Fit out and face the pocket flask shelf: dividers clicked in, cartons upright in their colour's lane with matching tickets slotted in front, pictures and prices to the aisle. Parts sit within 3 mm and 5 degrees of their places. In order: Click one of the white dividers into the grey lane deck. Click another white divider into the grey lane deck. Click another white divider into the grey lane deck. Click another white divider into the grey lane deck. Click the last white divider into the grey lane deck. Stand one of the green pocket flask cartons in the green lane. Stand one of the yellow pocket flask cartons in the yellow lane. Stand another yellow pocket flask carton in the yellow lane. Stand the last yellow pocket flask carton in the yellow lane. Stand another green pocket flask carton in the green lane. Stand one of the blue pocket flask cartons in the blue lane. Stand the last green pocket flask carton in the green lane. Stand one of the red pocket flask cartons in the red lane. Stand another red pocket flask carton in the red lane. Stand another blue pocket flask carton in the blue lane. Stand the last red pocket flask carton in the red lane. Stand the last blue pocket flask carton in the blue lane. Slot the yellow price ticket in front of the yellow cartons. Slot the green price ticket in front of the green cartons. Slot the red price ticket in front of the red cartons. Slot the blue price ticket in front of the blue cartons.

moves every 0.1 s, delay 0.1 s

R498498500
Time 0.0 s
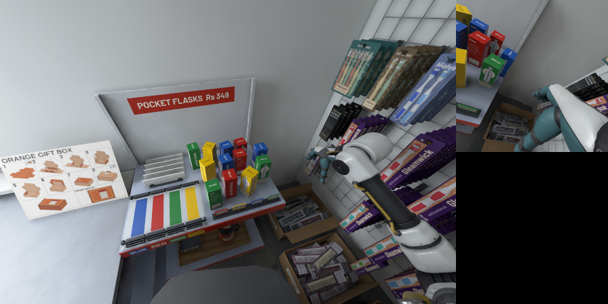C543 R586617348500600500493500600096t515488623i521606624m504606625r487607622l472604602e611600253 E496543

hold
Ri501500500r500489501l500498501
R499499500i502500500m501500500r500458494l502476507
Ri502500500m502500500r502437467l506446496
Rm502500500r503451448l507440468
Rl505463455
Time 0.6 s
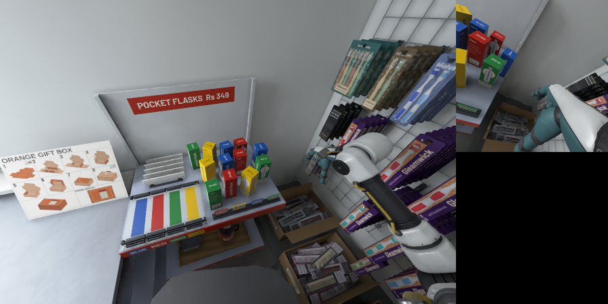C543 R586617348500600500493500600096t515488623i523605624m505606625r489549601l476561605e611600253 E496543

Rl501490466
Rl500500486
Rr500500498l500502495
Rr500501496l500501497
R499498503501501500500
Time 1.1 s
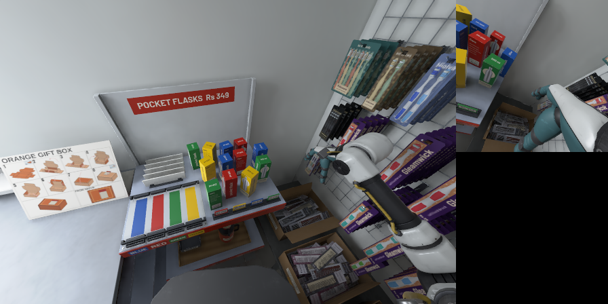C543 R586617348500600500493500600096t515488623i523606624m506606625r490540570l479539561e611600253 E496543

R501498506502503500500r500500498
R503498509502504500500r500500499
R505497512503506499500
R505498514504507499500
R504498517504509500500
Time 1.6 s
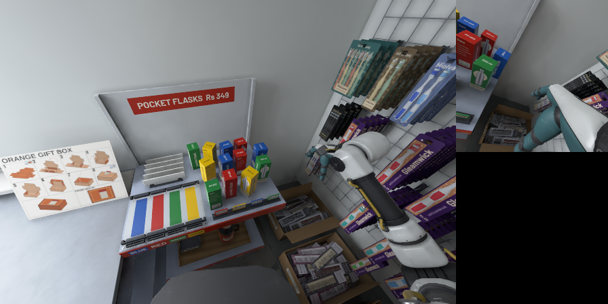C543 R588616352500600504499496600096t515488623i523606624m506606625r490540566l478539560e607604256 E496543

R504499518504511500500
R501499519504511500500
R498500519503512500500
R494500520502512500500
R489500519501512501500
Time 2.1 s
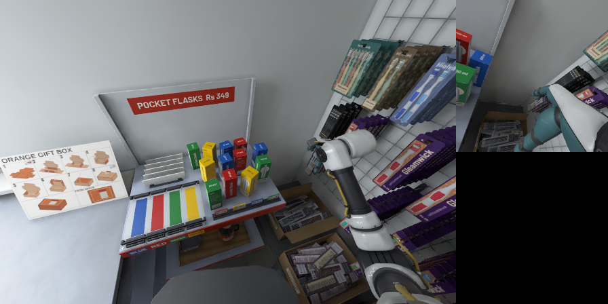C543 R590617362500600510518491598096t515488623i523606624m506606625r490540566l478539560e593614265 E496543

R484499518500511501500
R478498517499511501500
R473496515498510501500
R469494513497508501500
R467492512497507500500
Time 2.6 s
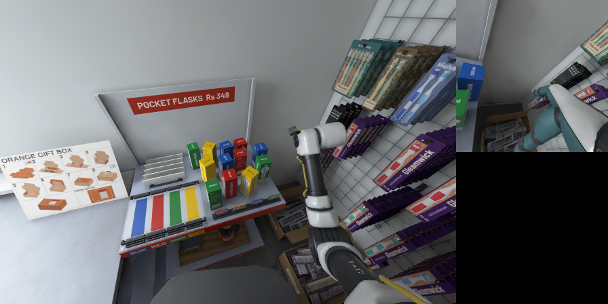C544 R580617371500600508536493593096t515488623i523606624m506606625r490540566l478539560e569620280 E496543

R466490510496506500500
R466489507496505500500
R467488504497503500500
R470488503497502500500
R474488502498502500500
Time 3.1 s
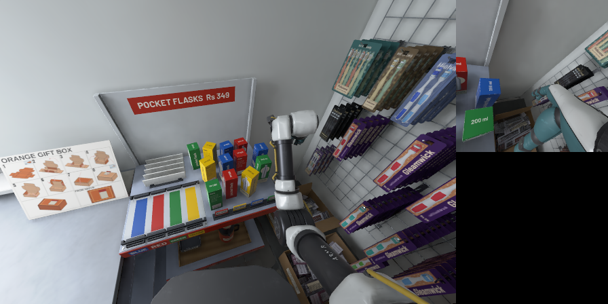C544 R564612375500600502544498590096t515488623i523606624m506606625r490540566l478539560e546616291 E496543

R479490501498502500500
R485492499
R492494499
R497497499
hold
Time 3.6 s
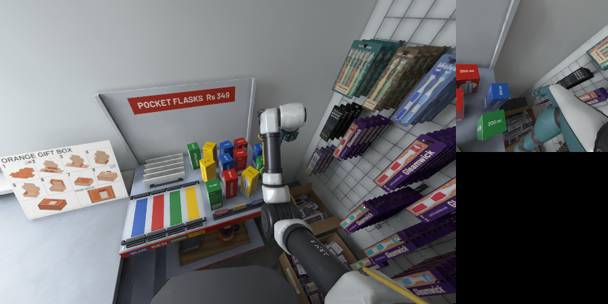C544 R557609375500600499546501589096t515488623i523606624m506606625r490540566l478539560e537612295 E496543

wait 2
R498498499500500499500
R498497498
hold
R498497498
hold
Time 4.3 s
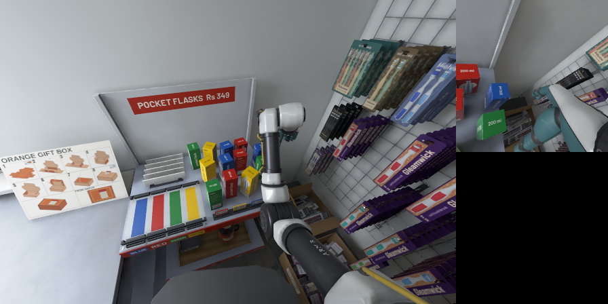C544 R556609375500600499546501589096t515488623i523606624m506606625r490540566l478539560e536612295 E496543

hold
hold
E493500
E471498
E439496
E409493
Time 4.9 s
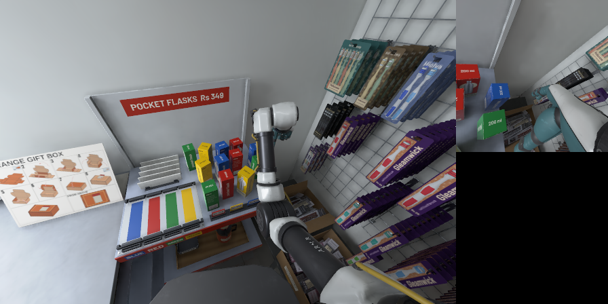C543 R546609378500600499540501592096t515488623i523606624m506606625r490540566l478539560e532612297 E492542

E392492
E394493
R500498498 E417494
E450497
hold
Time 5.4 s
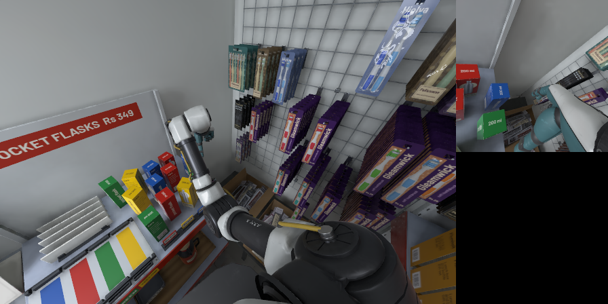C541 R466609381501600500490500600096t515488623i523606624m506606625r490540566l478539560e493613303 E463540

hold
hold
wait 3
B500500501
B500500506
B500499515
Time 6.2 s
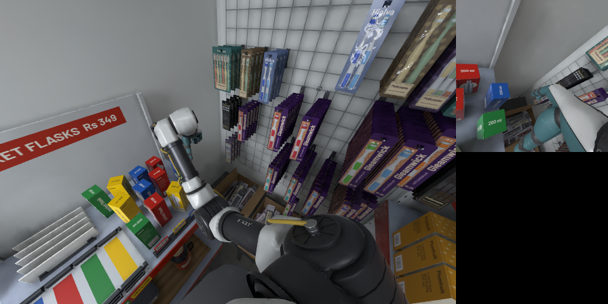C541 R459609380501600500485501599096t515488623i523606624m506606625r490540566l478539560e490613303 E460540

B500498524
B501497533
B501497542
B501496550
B501496557
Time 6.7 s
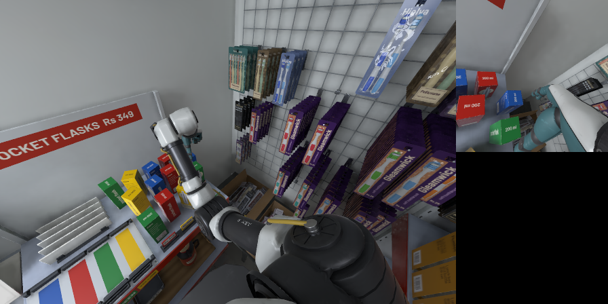C541 R459609380501600500485501599096t515488623i523606624m506606625r490540566l478539560e490613303 E460540

B501495563
B501495569
B501495573
B501494577
B501494579
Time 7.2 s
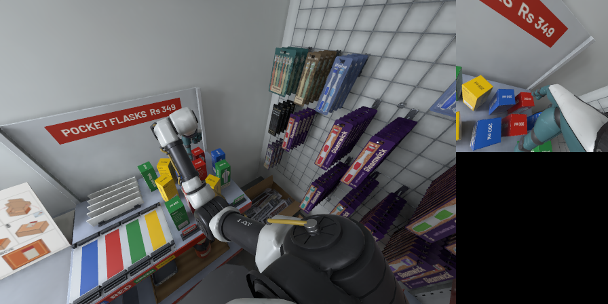C541 R459609380501600500485501599096t515488623i523606624m506606625r490540566l478539560e489613303 E460540

B501494581
B501494581
B502494580
B502494579
B501495574
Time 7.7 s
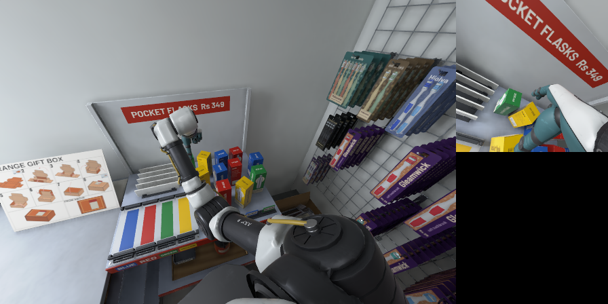C541 R459609380501600500485501599096t515488623i523606624m506606625r490540566l478539560e487613303 E460540

B501495570
B501495566
B501495560
B501496552
B500497545
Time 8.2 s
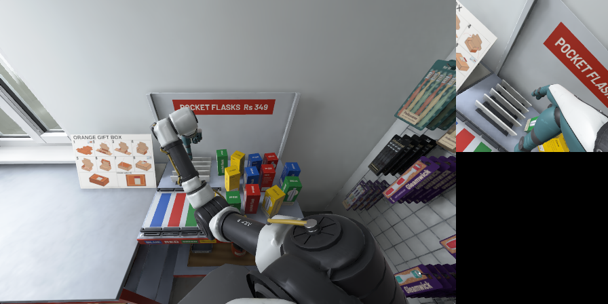C541 R459609380501600500485501599096t515488623i523606624m506606625r490540566l478539560e490613303 E460540

B500498537
B500498527
B500498519
B500499509
hold
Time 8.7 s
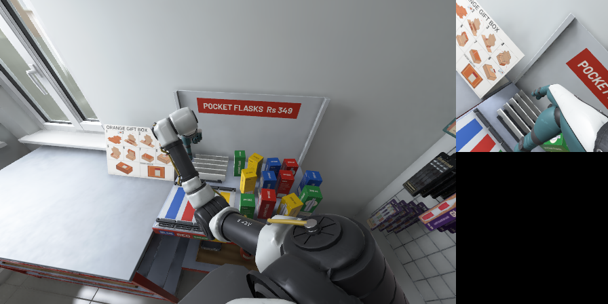C541 R459609380501600500485501599096t515488623i523606624m506606625r490540566l478539560e490613303 E460540

hold
hold
R500499499t500501500i500499500m500499500
R502504504501501500500t500512501i500485501m500488500
R506512512501502500500
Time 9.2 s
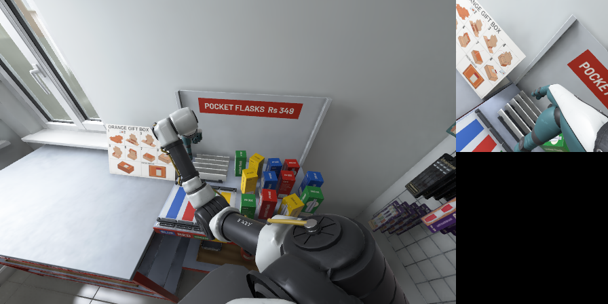C541 R459610380501600500485500599096t515489623i523604625m506605625r490540566l478539560e490613303 E460540

R512525524502505500500t500513501i501487500m500488500
R517536536503507500500t500511500i501489500m500488500
R520544544504509501500t500512500i500488500m500488500
R522547547505510501500t500512500i500488500m500488500
R523549547506510501500t500511500i500488500m500488500
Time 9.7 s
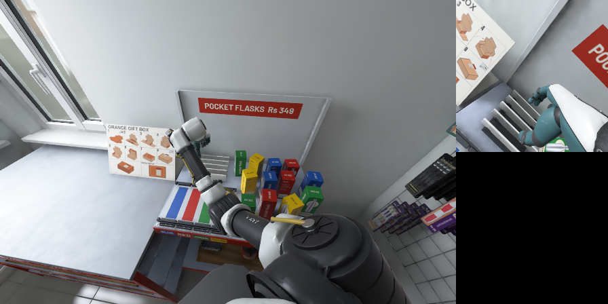C541 R466626397500600504496496600057t515510624i524580625m506584625r490540566l478539560e499615307 E460540

R522547546506510500500t500510500i500488500m500488500
R518540540505509500500t500509500i500488500m500488500
R515532532504507500500t500510500i500494500m500488500
R511521522504505500500t500510500i500494500m500494500
R507513513503503500500t500509500m500494500
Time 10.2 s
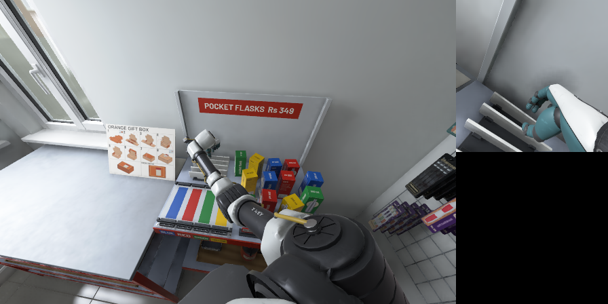C541 R476648417502599510511490599024t515525625i524564626m506565626r490540566l478539560e505612314 E460540

R502504506502502500500t501508498i499493499m500494498r500500499l501500499
Rt500503500i500499500m500498500r499500500
Rt500509497i499496498m500496498r500500499
Rt499499501i500502501m500501501r500500501
Ri500502501
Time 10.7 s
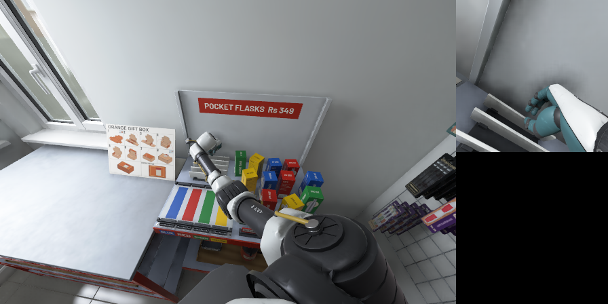C541 R477650420502599512513488598006t515537623i523558624m506559624r490540566l479539559e504610316 E460540

R500502498
R501508498
R501513499
R501513499r500500499
R500510499t500506500i500494500m500495500
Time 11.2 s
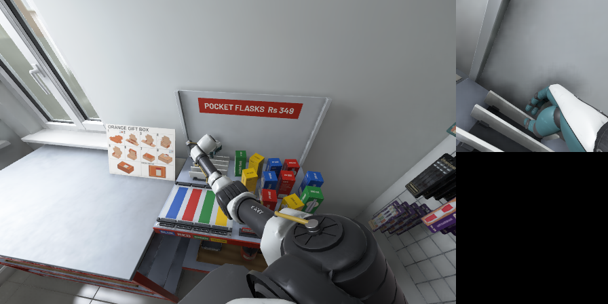C541 R477655420502599512513488598012t515533625i523561626m506560626r490540567l479539559e504610316 E460540

R500506498
R500502499t500506500i500493500m500494500
Rt500506500i500494500m500494500
R500499498t500502499i500497499m500499499
Rt501507497i499496498m500498498r500500499
